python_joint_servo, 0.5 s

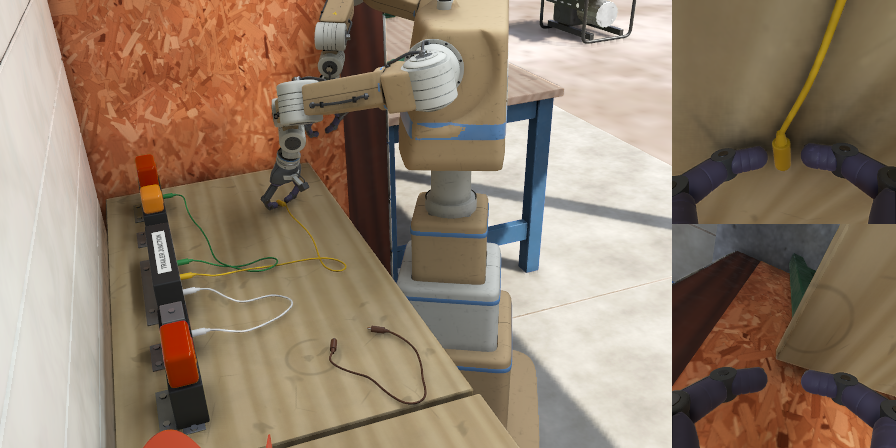R joints 110 18 -122 117 -72 -8 135, 387 -239 918, 23 -20 -95, 64 77 0, 24, tips 0 -20 130, 0 20 130. L joints 80 -8 -112 63 -50 -13 36, 458 -22 801, 29 -20 -94, 57 82 0, 24, tips 0 21 130, 0 -20 130. Torso joints 522. Base. Camera -98 1552 1631, 22 -85 -48, -97 -22 -6
right.servo_j([1.916, 0.317, -2.136, 2.042, -1.250, -0.143, 2.357])
right.gripper.move(0.024)
right.move_thumb(0.000, -0.020, 0.130)
right.move_index(0.000, 0.020, 0.130)
left.servo_j([1.391, -0.141, -1.955, 1.097, -0.874, -0.235, 0.626])
left.gripper.move(0.024)
left.move_thumb(0.000, 0.021, 0.130)
left.move_index(0.000, -0.020, 0.130)
torso.move(0.522)
base.move(0.000, 0.000, 0.000)

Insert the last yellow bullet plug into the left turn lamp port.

right.servo_j([1.916, 0.317, -2.136, 2.041, -1.249, -0.143, 2.355])
left.servo_j([1.381, -0.144, -1.960, 1.083, -0.863, -0.236, 0.617])
left.gripper.move(0.014)
left.move_thumb(0.000, 0.015, 0.130)
left.move_index(0.000, -0.016, 0.131)
